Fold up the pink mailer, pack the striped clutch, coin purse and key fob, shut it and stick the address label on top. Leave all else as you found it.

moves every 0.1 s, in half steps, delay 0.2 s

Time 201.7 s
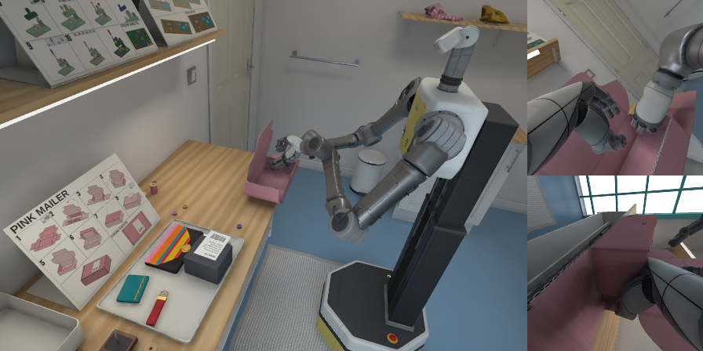C533 R528702588422559521470496405000t517541633i523554635m507555634r488556631e655671631 L538671566464587534546548425042t514478634i525420635m506420635r489419631e586671450

Rt500526489i497483492 L442484521
Rt499526489 L442484516
Rt499526489 L442488516
Rt499526488 L441494517
Rt499526488 L477500504r500499501
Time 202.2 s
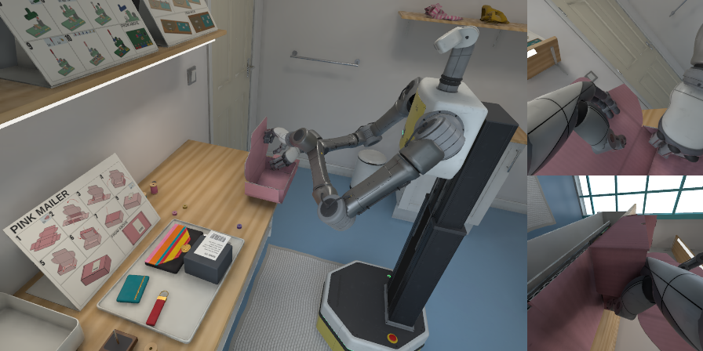C533 R528701588422559521470495405000t517541634i525554635m507555634r488556631e655671631 L523667575463586535545550426042t514478634i525420635m506420635r489420631e576665459

Rt499526488 L545500482
Rt499526489 L566500454500508503500
Rt499526489 L531502426501522507500e496480398
Rt499526489 L497506408502532506500
Rt499526489 L485506402502536506500
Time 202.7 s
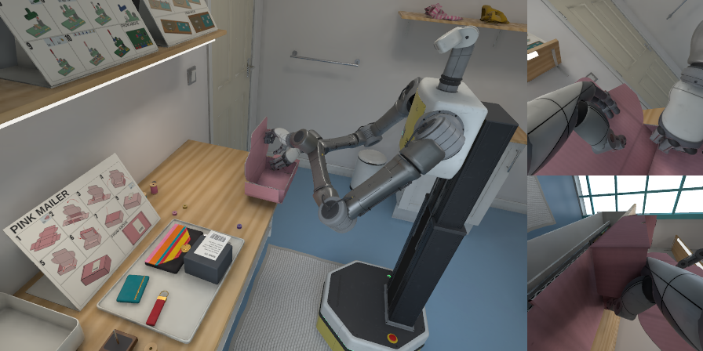C533 R529702588422559521470495405000t517541633i525554635m507555634r488557631e655671631 L526666571463585537540551424042t514478634i525420635m506420635r489419632e576665456

Rt499526489 L485506402501538507500
R501504502501500502500t499526488 L486504404501538507500
Rt499526488 L486504404502536506500
Rt499526488 L486504404502536506500
Rt499526488 L483504404502536506500
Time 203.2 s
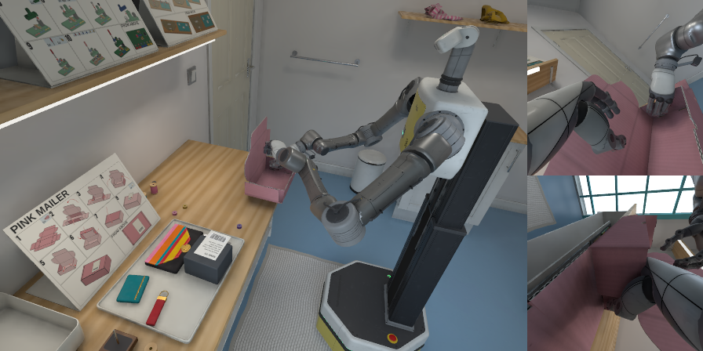C533 R528702588422559521470496405000t517541633i526554635m507555634r488556631e655671631 L522668546470582549509554416042t514478634i525420635m506420635r489419632e570644421

Rt499526489 L479502402502534506500e453306485
Rt499526489 L479500399500534506500e465352509
Rt499526489 L483502401498536507500
Rt499526488 L483508404500534506500
Rt499526488 L480518406500528503500
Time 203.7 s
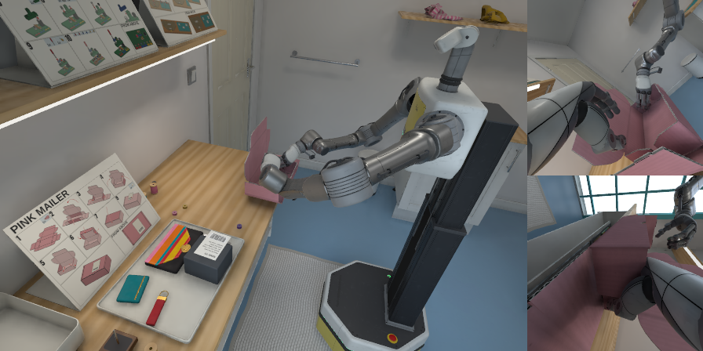C533 R528702588422559521470496405000t517541633i526554635m507555634r488556631e655671631 L518669521481578559477555420042t514478634i525420635m506420635r489419632e560600409

Rt499526488 L473528410498520501500
Rt498526489 L465542417497510500500
Rt498526489i495483491 L472556440e490534519
Rt498526489 L489568478e487544527
Rt498526489 L500572506
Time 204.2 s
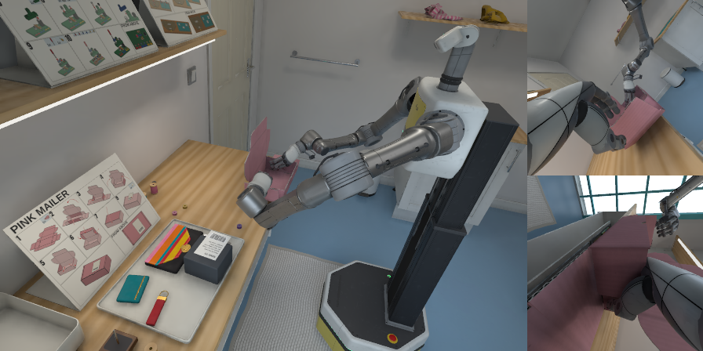C533 R528702588422559521470496405000t517541633i525554635m507555634r488556631e655671631 L510677496490578562462554425042t514478634i525420635m506420635r489419632e559596410

Rt498526489 L505574512
Rt498526489 L507550520
Rt498526489 L510506536500500500500
Rt498526489 L511474546503500500500
Rt498526489m499495498 L509466550506502500500
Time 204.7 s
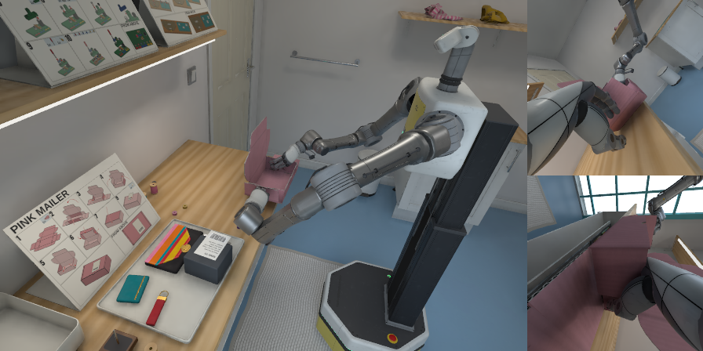C533 R528702588422559521470496405000t517541633i525554635m507555634r488556631e655671631 L510694499491578562462555425042t514478634i525420635m506420635r489419632e557609417

Rt498526489 L506466550504502499500
Rt498526489 L505466551506502498500e486490523
Rt498526488 L505472551507502499500
Rt498526488 L507480554506502500500
Rt498526488 L506490556506502500500
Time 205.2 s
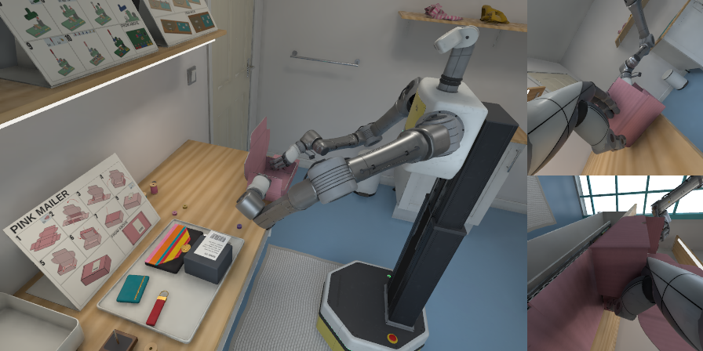C533 R528702588422559521470496405000t517541633i525554635m506555635r488556631e655671631 L512685512493575566461559429042t514478634i525420635m506420635r489419632e555606420

Rt497526489 L507500557
Rt497525489i496482491m500494497 L507506554501498504500
Rt497525489 L506510550496496511500i500499501
Rt497526489 L503516540490494516500
Rt497526489 L502520533484492519500
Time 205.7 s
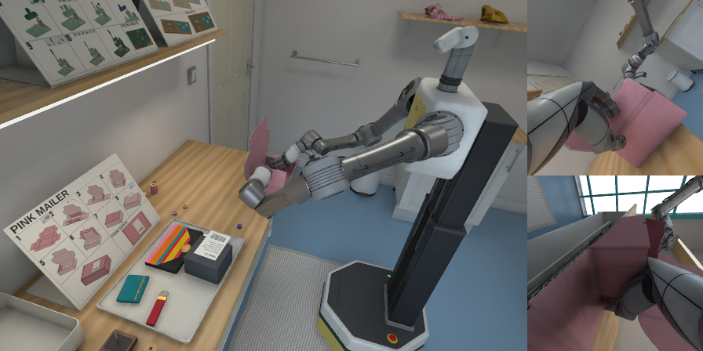C533 R528702588422559521471496405000t517541633i524554635m506555635r488556631e655671631 L513684527491573568460560431042t514478634i525421635m506420635r489419632e552609426

Rt497525489 L501520526483490523500
Rt497525489 L499518517482488526500
Rt497525489 L499512508489490520500
Rt496525489 L501504504495496510500
Rt496525489 Lt500498500i500502499
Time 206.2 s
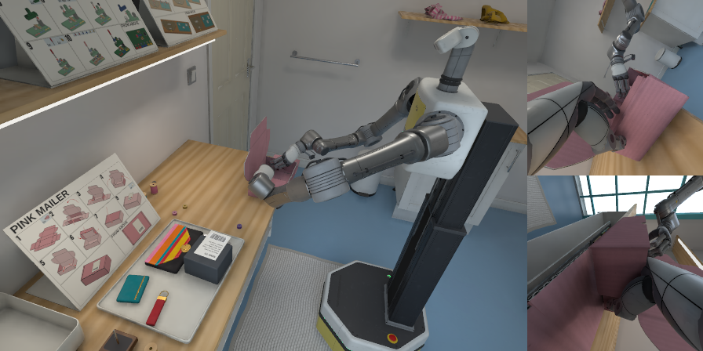C533 R528702588422559521471496405000t517541633i523554635m506555635r488556631e655671631 L512690534471578556456541420044t514479634i525419636m506420635r489419632e552611426

Rt496525489
Rt496525489
Rt496525489 L498506501499498508500
Rt496525489 L494518502500496521500t500496500m500501500r500503499
Rt496525489 L494520502500496521500t500493499i500504499m500502499r500506499
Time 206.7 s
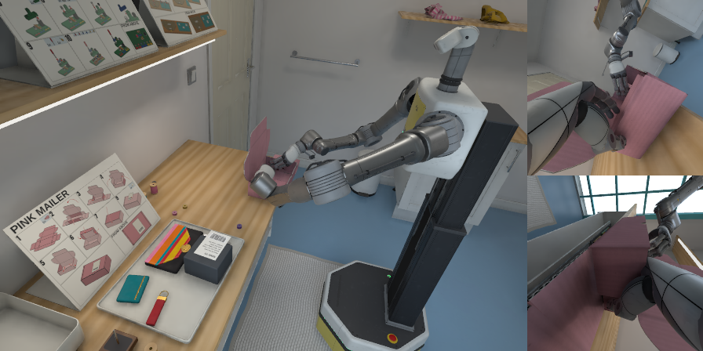C533 R528702588422559521470496405000t517541633i523554635m506555635r488556631e655671631 L511690534468578554456539419044t514479634i525419635m506420635r489419632e553612426

Rt495525489 Lt500494499r500505500
Rt495525489 Lt500496500i500503500r500503500
Rt495525489 Lt500498500m500501500
Rt495525489 Lt499499500m500500501
Rt495525489 L501506504494498502500t500495499i500505499m500501500
Rt495525489 L501516507485494505500t500495499
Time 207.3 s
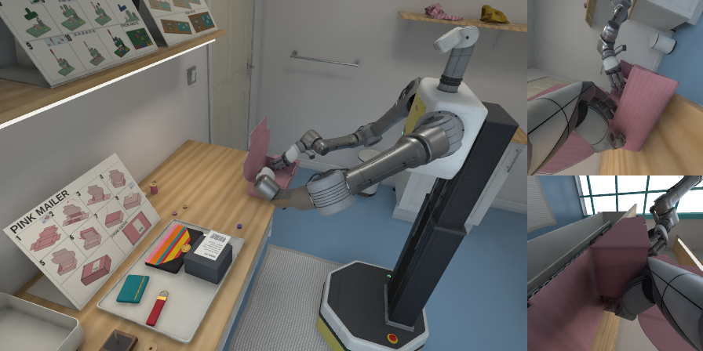C533 R528702588422559521470496405000t517541633i523554635m506555635r488556631e655671631 L510693534459574554454534418039t514476634i525419635m506422634r489425631e556619423

Rt495525489 L501522507478490505500t500494499i500505500m500502500r500501500
Rt494525489 L504522505475486505500t500495499
Rt494525489 L504518502474482504500t500494499r500501500
Rt494525489 L507516499476482502500t500492499i500504500m500502500r500502500
Rt494525489 L507514496477486501500t500492499i500505499m500502500
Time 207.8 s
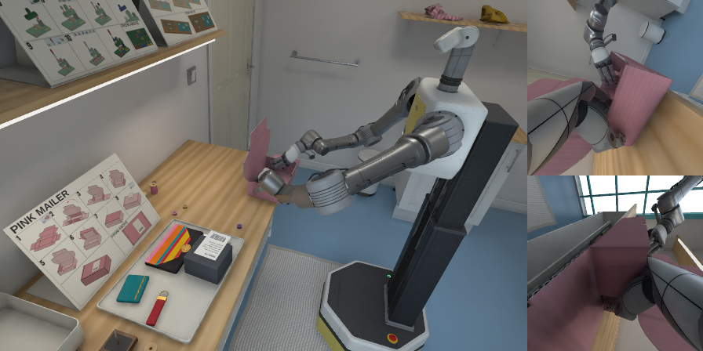C533 R528702588422559521470496405000t517541633i523554635m506555635r488556631e655671631 L510697534452579537460518410035t515474633i525423635m506424635r489426631e556619424

Rt494525489 L506512495480488501500t499492499i500507499m500503500r500502500
Rt494525489 L503510495486492499500t499492498i500508498m500503499r500502500
Rt494525489 L503508495493496498500t499492498i500508499m500504499r500503500
Rt493525489 L500506494497498497500t499492498i499508498m500504499
Rt493525489 L502508493t498491498i499509498
